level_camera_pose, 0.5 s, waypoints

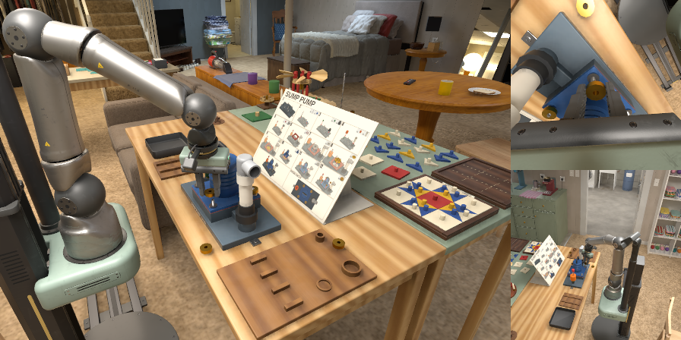R -123 430 701, 1 99 15, -99 -1 11, 28. Base. Camera 542, -1 47 88, 100 1 0
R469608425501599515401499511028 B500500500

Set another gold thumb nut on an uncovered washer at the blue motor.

R471608426500599516400500502001
